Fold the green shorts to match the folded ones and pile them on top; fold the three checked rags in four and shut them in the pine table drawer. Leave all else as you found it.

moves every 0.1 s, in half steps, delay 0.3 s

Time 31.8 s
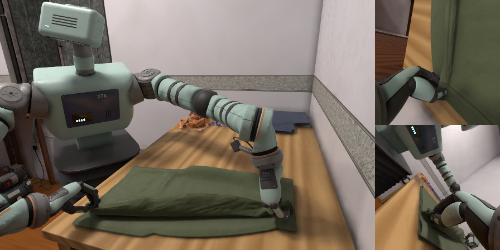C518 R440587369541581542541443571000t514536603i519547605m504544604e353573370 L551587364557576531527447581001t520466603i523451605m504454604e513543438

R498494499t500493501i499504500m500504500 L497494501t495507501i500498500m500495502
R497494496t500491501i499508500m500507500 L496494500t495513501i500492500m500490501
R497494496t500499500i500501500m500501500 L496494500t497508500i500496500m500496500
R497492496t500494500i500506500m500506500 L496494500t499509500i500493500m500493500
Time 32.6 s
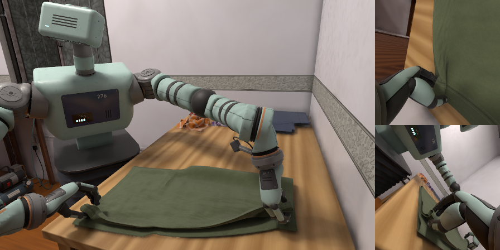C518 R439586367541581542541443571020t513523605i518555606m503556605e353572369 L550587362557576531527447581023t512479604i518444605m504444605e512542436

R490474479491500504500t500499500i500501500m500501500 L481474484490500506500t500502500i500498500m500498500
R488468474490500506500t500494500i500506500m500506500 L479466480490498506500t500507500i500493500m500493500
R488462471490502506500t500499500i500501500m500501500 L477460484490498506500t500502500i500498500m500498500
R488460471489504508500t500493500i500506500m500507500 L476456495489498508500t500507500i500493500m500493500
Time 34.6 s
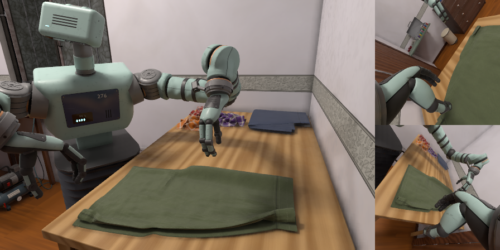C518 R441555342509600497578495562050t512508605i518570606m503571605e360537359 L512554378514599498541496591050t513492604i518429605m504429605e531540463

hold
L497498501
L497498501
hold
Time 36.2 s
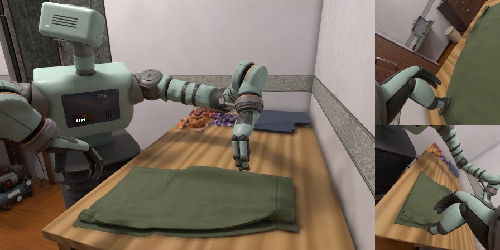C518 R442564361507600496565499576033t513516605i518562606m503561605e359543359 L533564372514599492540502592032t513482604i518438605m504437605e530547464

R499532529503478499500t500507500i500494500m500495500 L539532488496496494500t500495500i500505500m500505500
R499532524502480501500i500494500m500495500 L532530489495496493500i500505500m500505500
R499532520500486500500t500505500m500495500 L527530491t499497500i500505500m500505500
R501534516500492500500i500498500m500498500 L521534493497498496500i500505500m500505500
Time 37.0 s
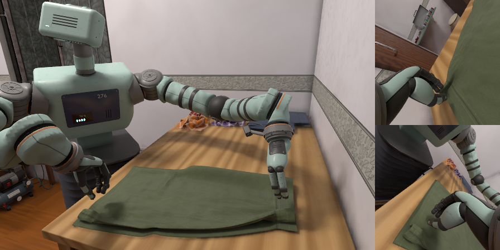C518 R443580373508600500543497590011t513527605i518550606m503551605e363553361 L551580366521597488535504594010t512473604i518450605m504450605e527553459

R499518502i500502500 L502518501t501493498i500505498m500503499
R499514502 L499512502t501489496i500508497m500504498
R499510502t500499501 L499508502t500503501i500498500m500499500
R497504501 L499504502t499506502i500495502m500496501
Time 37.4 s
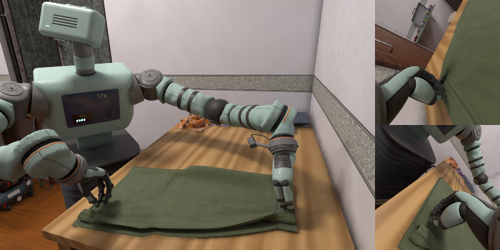C518 R443587374508600500543497590003t513532604i518547604m503548605e362558363 L553587365521597488535504594001t513467603i517454604m504453605e525555457

R497502501
Rt500505498i500497499m500498499 Li500496501
Rt501509497i500494498m500496499 Lt500502501i500496501
Rt500506498i500496499m500497499
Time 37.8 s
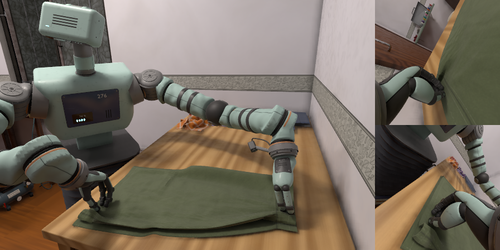C518 R443590374508600500543497590006t513530604i518549605m503549605e362560363 L554590365522597488535504594002t513468603i518454604m504452604e525556457

Rt500502500m500499500
Rt500498501i500501501 Lt501501501
Lt501504501i500495501m500498501
R498498499t500497501i500502501m500502501 L497498501t501505501
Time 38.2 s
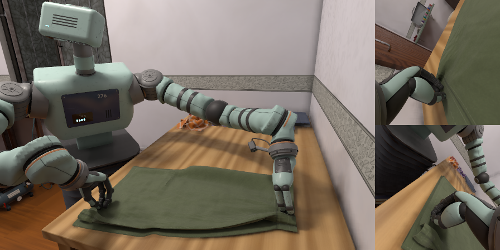C518 R443590374508600500543497590000t513535603i518545604m503546604e362560363 L554590365522597488535504594007t512470604i517451605m504451605e525556457

R496500496t500495501i500504501m500504501 L496498498i500494501m500497500
R496500496t499490501i500509501m500509501 L496498496t500507500i501493500m500496500
R496498494t500494501i500504500m500503500 L496498496t500505500i501495501m500498500
R496498494t500489501i500509500m500507500 L496500496t500508499i501492500m500496500
R496498494t500493501i500505500m500502500 L495498497t501505499i500495500m500498500
R496498496t500487500i500511500m500507500 L495498497t501509499i500491499m500495500
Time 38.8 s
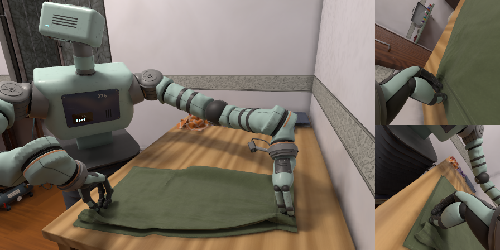C518 R443590373508600500543497590005t513532604i518549605m503549605e362560363 L553590364522597488535504594014t513474605i518447606m504448605e524556456

R496498496t500490500i500506500m500502500 L496498496t501506500i500493500
R496500494t500485500i500511500m500507500 L496498496t501509500i500490500m500494500
R496498494t500490500i500507500m500503500 L496498498t501508500i500492500m500495500
R496498496t500485499i500511499m500508500 L496498498t501509500i500491500m500495500
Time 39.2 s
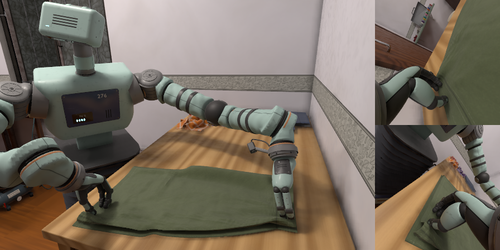C518 R442590372508600500543497590018t513524604i518556605m503555605e362559363 L553590363522597488535504594024t513480604i518442605m504444605e524556455

R496500496t500489500i500507500m500504500 L496498496t500509500i500492500m500495500
R496498494t500485499i500511499m500509500 L496496496t500509500i500491500m500495500
R496498494t501487499i500507500m500507500 L496496496t500509500i500493499m500495500
R496498494t501486499i500507500m500509500 L496498496t501507500i500494499m500495500
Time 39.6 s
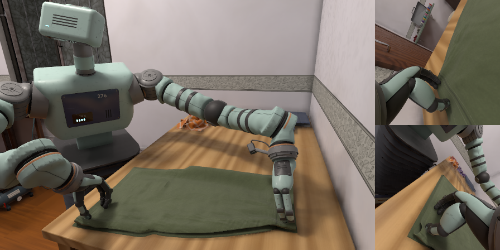C518 R442590370508600500543497590037t513514604i518566605m503561605e361559363 L553590362522597488535504594038t513487604i518435605m504438605e523556454

R496498496t501489499i500501501m500507500 L495498497t501507500i499494500m500494500
R496498496t501490499i500500501m500508500 L496498498m500494500
R496498496t501491499i500501500m500507500 L496496498t501507500i500496500m500492500
R496498494i500503500 L496496498i500502501m500493500
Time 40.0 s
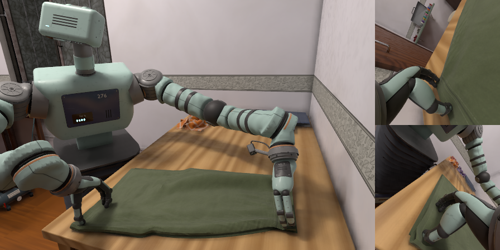C518 R441590369508600500543497590059t512502603i518576604m503569605e361559363 L552590361522597488535504594053t513495604i518426604m504433605e522555453

R496498494t501494500i500505500m500504500 L497498496t500506500i501502501m500492500
R497496496t500501501i500505500m500504500 L496498496m500495500
R497496496t500505502i500505500 L495496497t500505500i500498500
R497498496t500504502i500505500m500504500 L496496498
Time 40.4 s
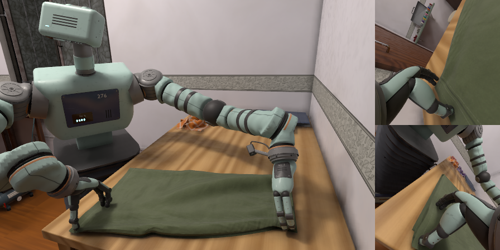C518 R441590367508600500543497590073t513492602i518578605m503578605e361559363 L552590360522597488535503594064t513500604i517421605m503425605e522555452

R497498496i500502500 L496498498t500502500
Lt500499500m500501500
Rt500501500
Lt500497500
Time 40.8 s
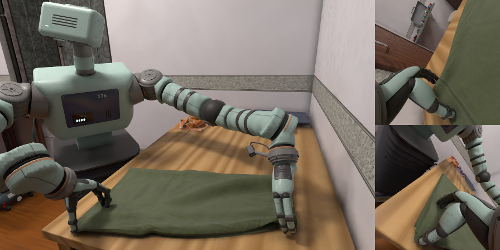C518 R440590366508600500543497590077t513493604i518584605m503582605e361559363 L551590358522597488535503594071t513505604i518422605m503420605e521554450

Lt500496501
Lt500495501
hold
Lt500495501
hold
Lt500495500
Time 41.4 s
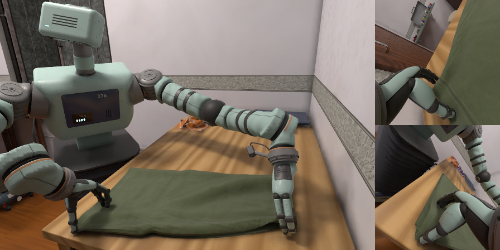C518 R440590366508600500543497590077t513494604i518585605m503584605e361558363 L551590358522597488535503594070t513503604i517421605m503421605e521554450

hold
R497496501m500501500 Lm500499500
R497488501 L497488501
R497478501 L496478500t500499500i500499500
R498466499t500499500m500501500 L496466500t500501500m500499500
R498458499i500501500m500502500 L496456503t500502500
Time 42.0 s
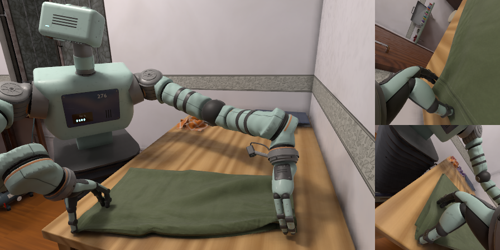C518 R440590366508600500543497590078t513494604i518585605m503584605e360558363 L551590358522597488535503594066t512499604i517421605m503421605e521554450

R498456499500508500500 L496454504501492503500t500504500i500498500m500498500
R501456498502518501500t500499500i500502500 L494458508501482503500t500503500i500499500m500499500
R507458495501526503500 L490458520502474505500t500504500i500497500m500497500
R515458492501532503500t500499500m500501500 L483456529501470507500t501502500i500499500m500499500
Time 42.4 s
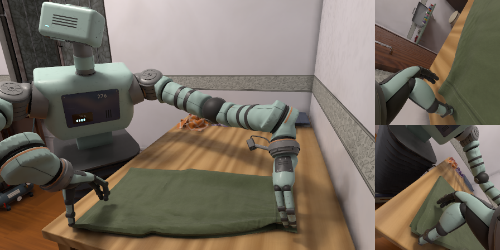C518 R440584365508600500543497590079t513493604i518585605m503585605e360554362 L551584358522597488535504594066t512499604i518420605m503420605e521551450

R523458489501534503500t500499500 L478458540501468507500t501503500i500497500m500497500
R527458487501534503500t500499500i500501500m500502500 L473458549503466508500i500499500
R532462485503534504500t500499500 L470462554503466508500t500503500i500498500m500497500
R535466484501534503500t500498499i500501499m500502500 L467466557503466508500
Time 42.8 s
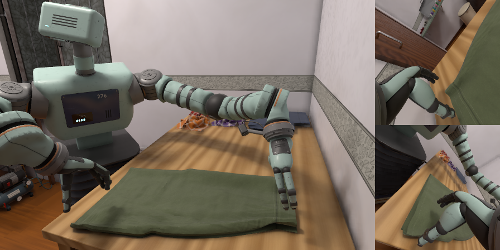C518 R442575364506600499559497581081t513492604i518587605m503586605e359549360 L549575361520598493517504599073t512504604i518417605m503418605e525550455

R535470484501534503500 L467472557503466508500t500502500i500498500m500497500
R537476485501534503500i500502499m500502500 L465476556503466508500m500498500
R537484485499534502500 L465484552502466510500t500502500i500498500m500498500
R536490487499534502500t500499500 L466490546501466507500
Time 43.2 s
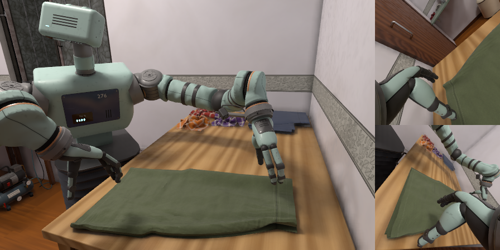C518 R449567360503600500578498562081t513491604i518587605m503588605e363543359 L543567373516599499490503599079t513507604i518415605m503415605e531548466

R534496490500532500500 L467494539499466506500m500499500
R535498493500532500500 L465496538499466506500i500499500m500499500
R536498496498532499500 L465498538500466504500
R538498499498530499500 L465498538498464504500t500501500m500499500
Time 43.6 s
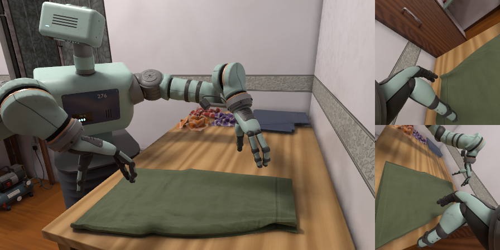C518 R458564356500600500592500540081t513490603i518585605m503590605e369539359 L535564384511599503464501593080t513509604i518413605m503413605e534544474

R540498500498530499500 L463498537498464504500
R542498501499532497500 L462498535497466505500
R542500501501532498500 L461500534497466505500i500499500m500499500
R545504505500530500500 L458502535498464504500
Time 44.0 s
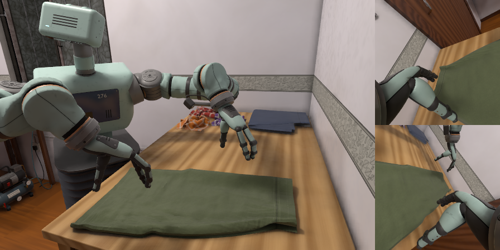C518 R465564355500600500598500519081t513489603i518586605m503590605e374538360 L529564391507600503444502583080t513509604i518413605m503412605e535540478

R546504505498530499500 L459504533498464504500t500501500
R546506505498532499500 L459504533498466504500m500499500
R544506506498528499500 L462504530498468504500
R538504508498524499500 L465504525498472504500
